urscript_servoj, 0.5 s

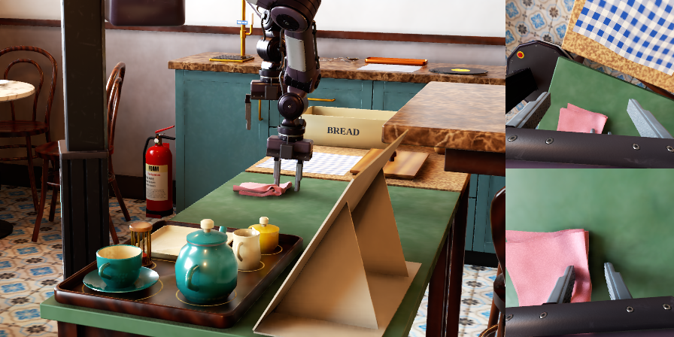R joints 67 22 -118 81 -51 -13 88, 393 -99 19, -4 2 -100, 88 -47 -5, 42. L joints 80 24 -111 100 -66 -14 58, 395 73 141, 0 0 -100, 96 -29 0, 110. Torso joints 899. Base. Camera -216 -2091 557, 24 94 -23, 97 -25 1
servoj([1.1686, 0.3784, -2.0581, 1.4193, -0.8882, -0.2332, 1.5313]) # right
rq_move(158) # right
servoj([1.3880, 0.4188, -1.9453, 1.7394, -1.1535, -0.2432, 1.0042]) # left
rq_move(0) # left
set_torso([0.899])
set_base([0.000, 0.000, 0.0000])

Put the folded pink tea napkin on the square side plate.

servoj([1.1602, 0.3732, -2.0597, 1.4070, -0.8807, -0.2336, 1.5256]) # right
set_base([0.000, 0.000, -0.0001])
